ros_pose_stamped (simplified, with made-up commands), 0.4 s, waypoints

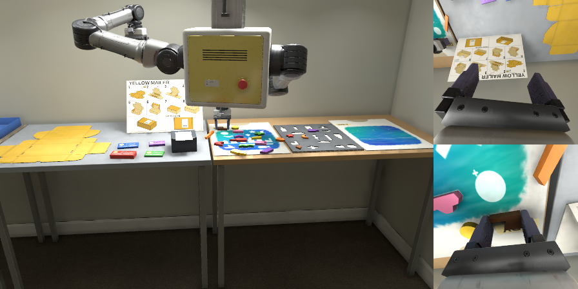R 497 107 24, 0 0 -100, -20 98 0, 54. L 366 515 446, 0 0 -100, 0 100 0, 94. Base. Camera -1267 -189 613, 92 17 -36, 18 -98 -1
right_pose: {position: {x: 0.4972, y: 0.1072, z: 0.0242}, orientation: {x: 0.101, y: -0.995, z: 0.000, w: 0.001}}
right_gripper: {position: 0.0542}
left_pose: {position: {x: 0.3661, y: 0.5148, z: 0.4464}, orientation: {x: 0.000, y: -1.000, z: 0.000, w: 0.000}}
left_gripper: {position: 0.0940}
base: {forward: 0.0000, left: 0.0000, turn_left: 0.000}

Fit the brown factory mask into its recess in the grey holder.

right_pose: {position: {x: 0.4973, y: 0.1071, z: 0.0322}, orientation: {x: 0.101, y: -0.995, z: 0.000, w: 0.001}}
right_gripper: {position: 0.0475}
left_pose: {position: {x: 0.3659, y: 0.5147, z: 0.4467}, orientation: {x: 0.000, y: -1.000, z: 0.000, w: 0.000}}
base: {forward: 0.0001, left: 0.0000, turn_left: 0.000}
